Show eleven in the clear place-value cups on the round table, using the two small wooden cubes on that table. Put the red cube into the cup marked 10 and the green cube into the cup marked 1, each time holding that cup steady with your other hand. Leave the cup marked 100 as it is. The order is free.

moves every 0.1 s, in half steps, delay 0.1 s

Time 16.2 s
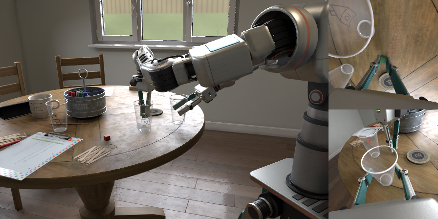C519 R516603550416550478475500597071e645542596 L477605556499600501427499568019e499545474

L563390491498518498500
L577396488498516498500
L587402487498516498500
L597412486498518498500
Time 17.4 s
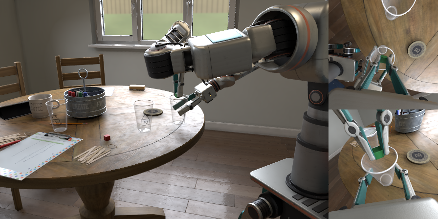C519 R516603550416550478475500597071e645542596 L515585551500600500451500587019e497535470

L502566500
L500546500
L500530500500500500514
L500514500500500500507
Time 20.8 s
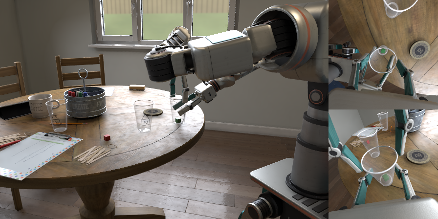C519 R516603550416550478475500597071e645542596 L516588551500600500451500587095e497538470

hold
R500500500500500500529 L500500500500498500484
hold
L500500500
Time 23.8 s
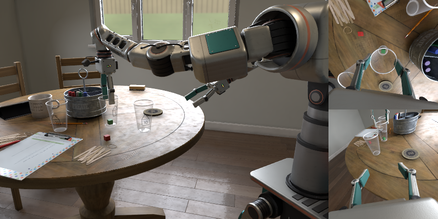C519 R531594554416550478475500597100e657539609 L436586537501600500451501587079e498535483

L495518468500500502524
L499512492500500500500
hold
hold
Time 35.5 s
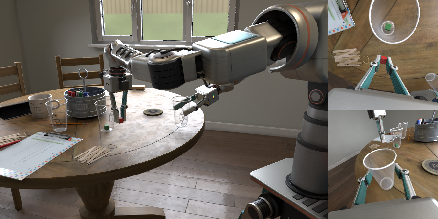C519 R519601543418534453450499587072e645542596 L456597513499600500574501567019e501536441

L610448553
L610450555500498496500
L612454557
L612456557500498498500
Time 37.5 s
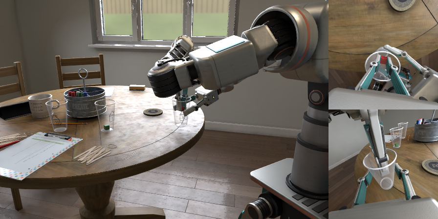C519 R519601543418534454450499587072e645542597 L519597544500600500571500570020e500548463

hold
hold
hold
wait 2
L500486500
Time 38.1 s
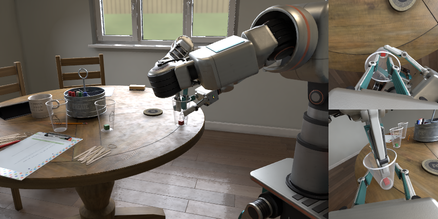C519 R519601543418534453450499587072e645542597 L519597544500600500571500570026e500549463

L500468500
L500440500
L500420500
L500404500
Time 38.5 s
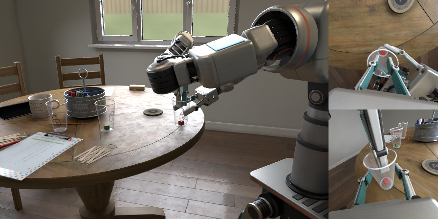C519 R519601543418534453450499587072e645542597 L519591544500600500571500570026e499546464

L500406500
L500448500
L500496500500500500540
L500520500500500500540
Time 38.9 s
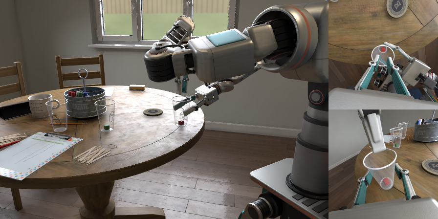C519 R519601543418534453450499587072e645542597 L519577544500600500571500570026e497536466

L500516500500500500540
L500504500500500500540
L500500500500500500539
hold
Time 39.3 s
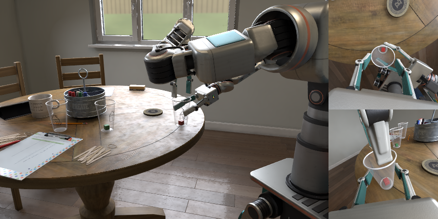C519 R519601543418534454450499587072e645542597 L519580544500600500571500570103e497538465

hold
hold
L500502500
L500510500
L500522500
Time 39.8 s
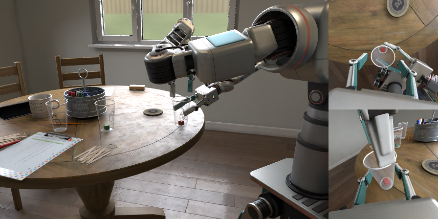C519 R519601543418534453450499587072e645542597 L519580544500600500571500570105e497538465

L500536500e508528497
L500546500500500500490
L500540500
L500528500
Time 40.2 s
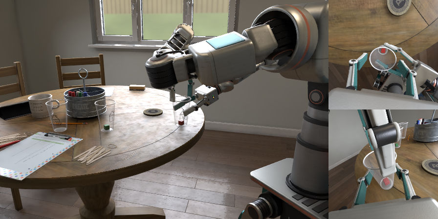C519 R519601543418534454450499587072e645542596 L519586544500600500571500570105e498542465

L500514500500500500500
hold
hold
R500500500500500500527 L500500500500500500484
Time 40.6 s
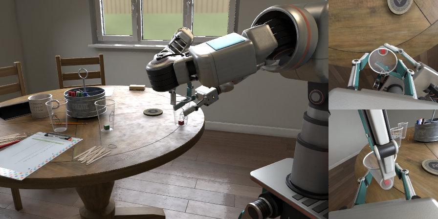C519 R519601543418534453450499587072e645542596 L519589544500600500571500570095e499544464

hold
hold
hold
hold
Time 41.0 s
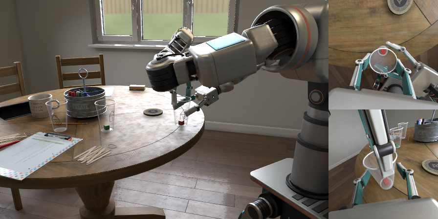C519 R519601543418534453450499587098e645542596 L518589544500600500571500570082e499544464

hold
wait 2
R513494509 L496488498
R530488517 L487476495
R556476534 L452470483
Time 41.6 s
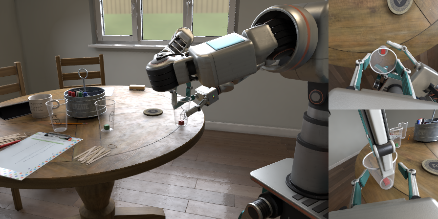C519 R520601543418534453450500587100e646542597 L518588544500600500571500570081e499544464

R573468543 L416474470
R568470539 L387484461
R549478527 L379492456
R528490513 L375498457e505494453
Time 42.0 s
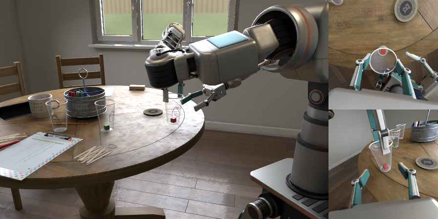C519 R530596550418534454451499587100e656540608 L506584539500600500571500570081e498539458

L377506455
L387518459
R500500500 L402526464
L437528478
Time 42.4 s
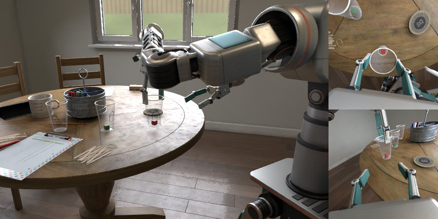C519 R534595552418534454451499587100e660539611 L485585532501600500571500570081e499538451

L469524489500500502522
hold
hold
hold
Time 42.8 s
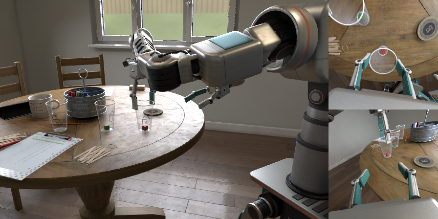C519 R534595552418534453450499587100e659539611 L477589529500600500571500570101e500540450

hold
hold
L500486500
L500466500
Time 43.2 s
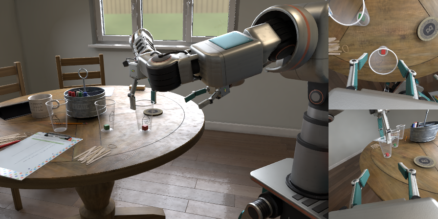C519 R534595552418534453450499587100e659539610 L477589529500600500571500570103e500540450

L500436500
L500412502
L500396500
L500394500
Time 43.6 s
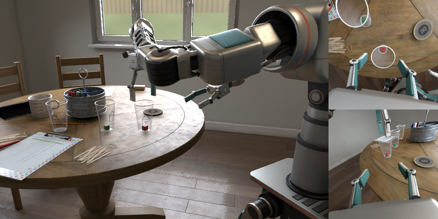C519 R534595552418534453450499587100e659539611 L477577529500600500571500570103e499536450

L500414500
L500440500e493462511
L500470500
hold
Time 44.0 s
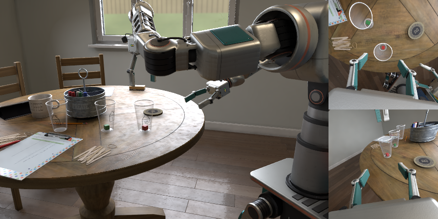C519 R534595552418534453450499587100e659539610 L477563529500600500571500570103e497528453

hold
L500498500
hold
hold
hold
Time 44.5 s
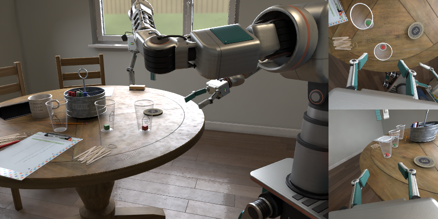C519 R534595552418534453450499587100e659539611 L477562529500600500571500570103e497527453

hold
hold
hold
hold
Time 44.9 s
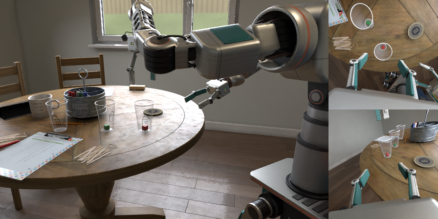C519 R534595552418534453450499587100e659539611 L477562529500600500571500570103e497527453

hold
hold
hold
hold
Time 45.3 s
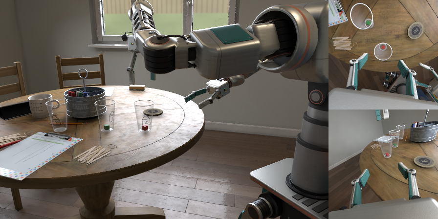C519 R534595552418534453450499587100e659539611 L477562529500600500571500570103e497527453

done
